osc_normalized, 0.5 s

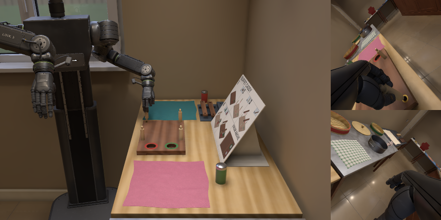R 570 13 328, 0 0 -100, 100 0 0, 81, tips 13 -10 103, 18 89 104, 3 90 105, -11 90 102, -24 88 86. L 67 370 90, 6 -1 -100, -99 15 -6, 11, tips 13 -26 104, 20 -49 105, 5 -51 105, -8 -36 47, -18 -35 43. Base. Camera 1558 217 700, -91 15 -38, 18 98 -2

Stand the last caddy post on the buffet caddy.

[0.000, 0.000, 0.000, 0.000, 0.000, 0.000, -1.00, 0.000, 0.000, 0.000, 0.000, 0.000, 0.000, 0.000, 0.000, 0.000, 0.000, 0.000, 0.000, 0.000, 0.000, 0.000, -0.010, -0.012, -0.033, 0.000, 0.000, 0.000, 1.00, 0.000, 0.000, 0.000, 0.000, 0.000, 0.000, 0.000, 0.000, 0.000, 0.000, 0.000, 0.000, 0.000, 0.000, 0.000, 0.000, 0.000, 0.000]
